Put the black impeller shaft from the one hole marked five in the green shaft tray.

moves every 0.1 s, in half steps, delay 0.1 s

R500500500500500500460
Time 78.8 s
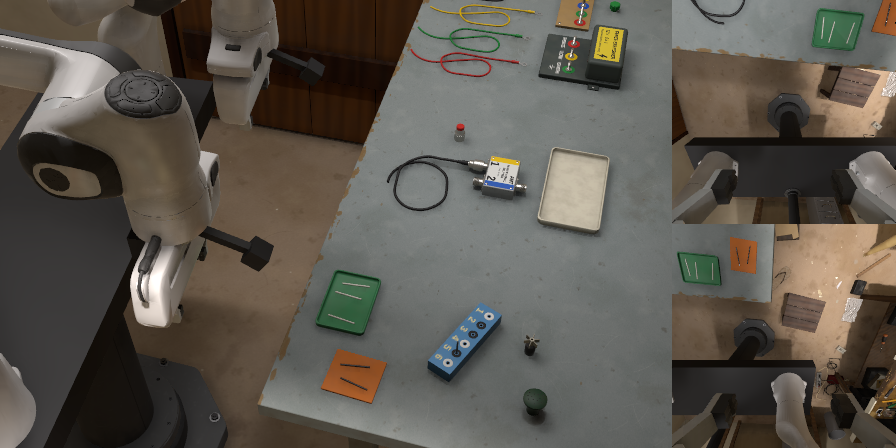C548 R449710418500600500479500402080e331645437 L463721513500600500479500402080e391641605

R508506503499500498460
R520514507499500496460
R541528518497502493460
R566544528496502484474
R579556534495502481500
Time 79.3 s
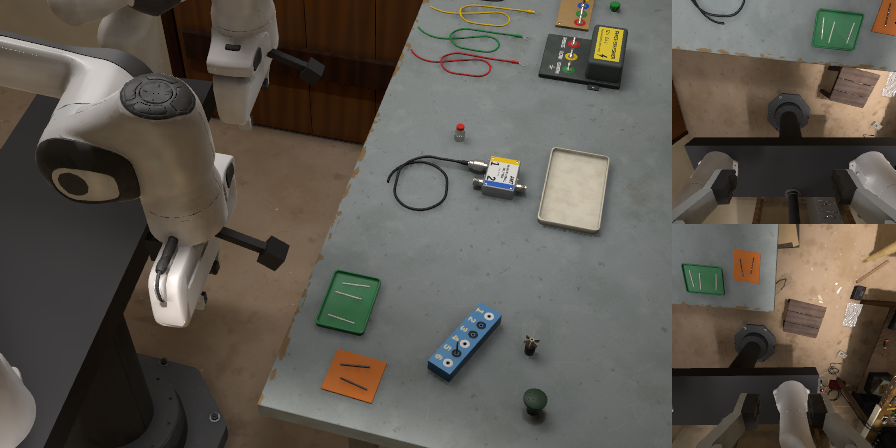C548 R456714421504600498478499402040e335644437 L463721513500600500479500402080e391641605

R584558534497502480500
R584558534497502480500
R583560532494502479500
R583560532494502479500
R585558532496502478500
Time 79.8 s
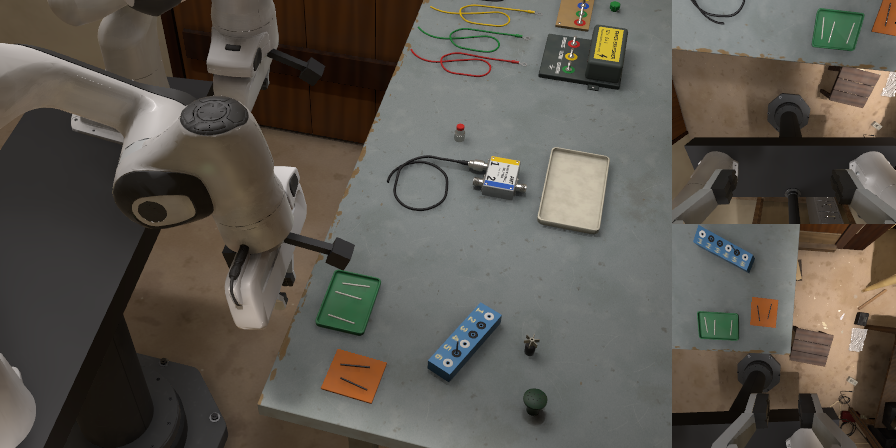C548 R479730430521598493476499403024e354641435 L463721513500600500479500402080e391641605

R585560532496502478500
R582562531496502478500
R584562530496500478500
R584564528496500478500
R582566529496502478500
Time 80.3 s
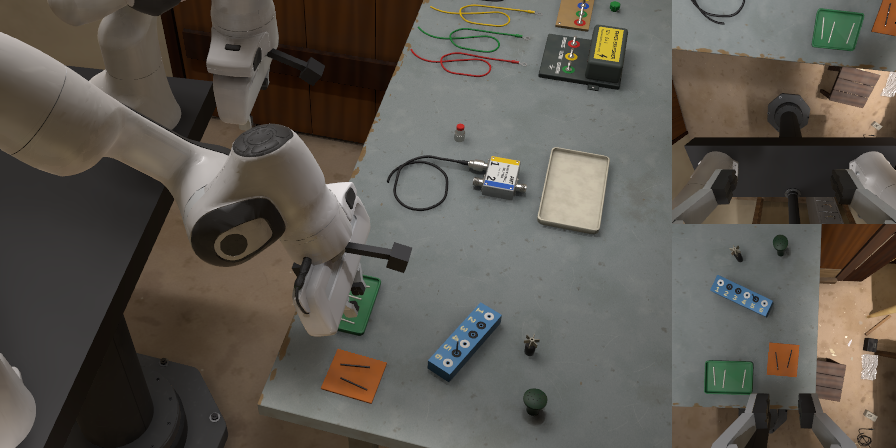C548 R502746438538592488474499404024e380644432 L463721513500600500479500402080e391641605

R580566529496502478500
R580568525497500480500
R578572519497500480500
R569568512495500481500
R555560509495500482500
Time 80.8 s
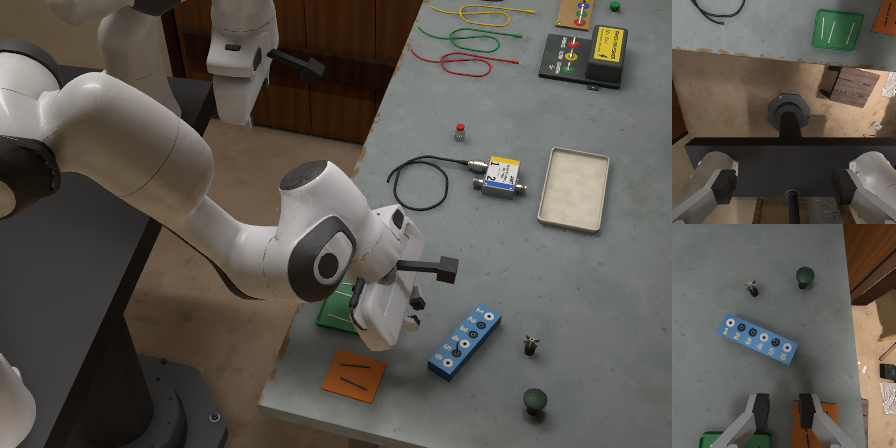C548 R523765445553583484471500404024e406657432 L463721513500600500479500402080e391641605

R540544504497500486500
R525532499499500492500
R512516498
R504506499499500498500
hold
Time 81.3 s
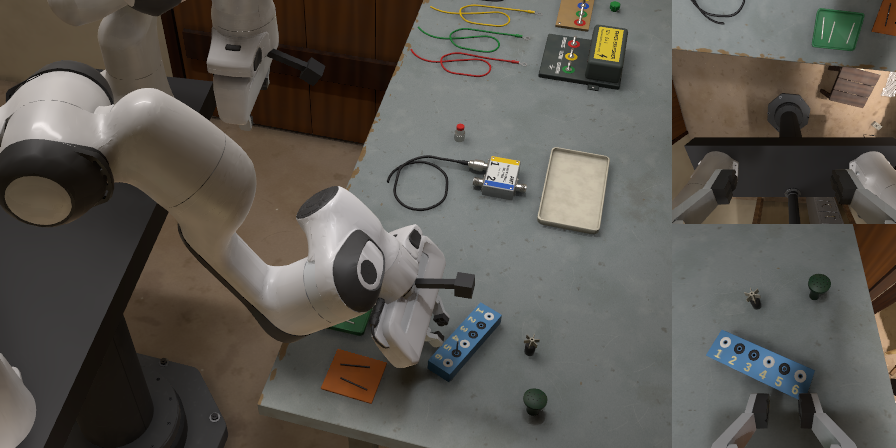C548 R531774446560578482471500404024e417668437 L463721513500600500479500402080e391641605

hold
R502500499
R507508497
R515518494
R522528491
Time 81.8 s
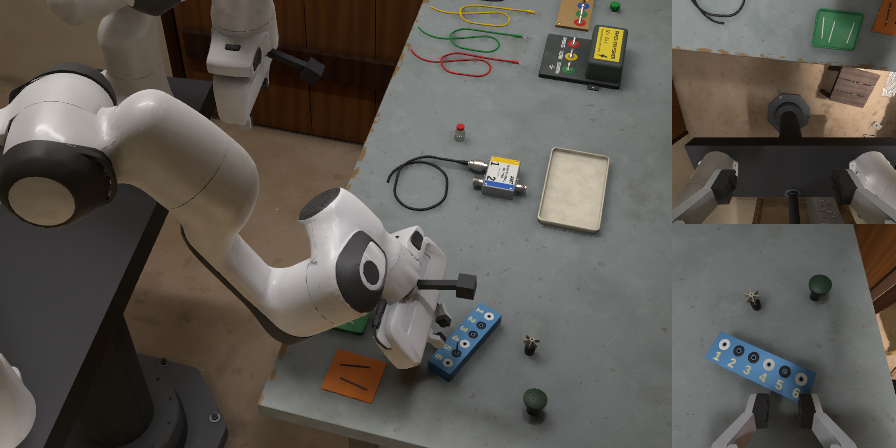C548 R532776445560578482471500404024e418669438 L463721513500600500479500402080e391641605

R525530493499500498500
R519524493
R511514496
R506506498
hold
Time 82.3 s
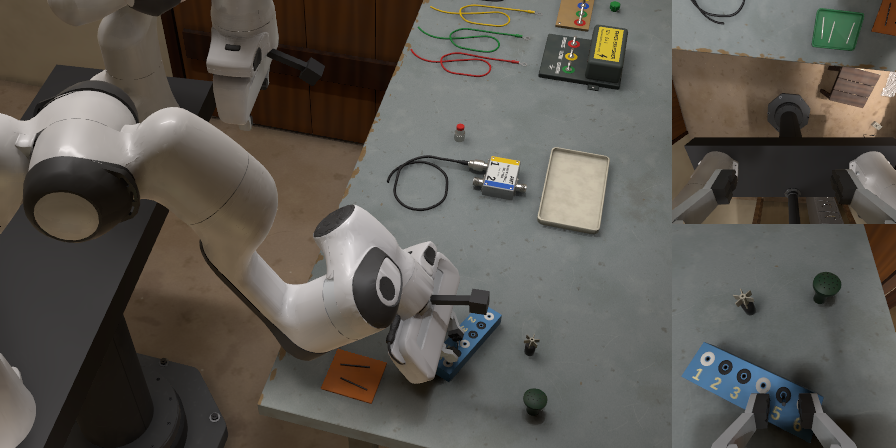C548 R537781444560577481471500404024e423675438 L463721513500600500479500402080e391641605

hold
hold
R500500500500500500476
hold
hold
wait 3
